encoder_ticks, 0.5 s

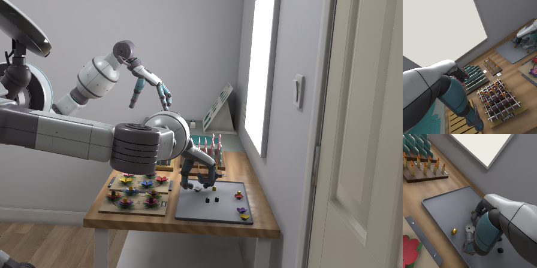R joints 121 13 -92 99 50 -73 69, 732 221 14, 0 0 -100, 92 39 0, 21, tips 24 29 133, 25 87 136, 8 54 92. L joints 23 67 58 117 79 -101 7, 501 623 242, 0 0 -100, -100 0 0, 119, tips 21 14 152, 30 -130 154, 6 -130 154. Torso joints 276. Camera 742 -1548 538, -1 98 -18, 100 2 7
3424,2193,1003,3175,2619,1222,2837,21,24,29,133,25,87,136,8,54,92,2307,2809,2702,3380,2947,904,2130,119,21,14,152,30,-130,154,6,-130,154,276

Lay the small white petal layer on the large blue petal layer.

3421,2193,1002,3174,2615,1224,2838,15,24,34,133,26,81,136,8,54,92,2307,2809,2702,3380,2947,904,2129,119,21,13,152,30,-130,154,6,-130,154,276
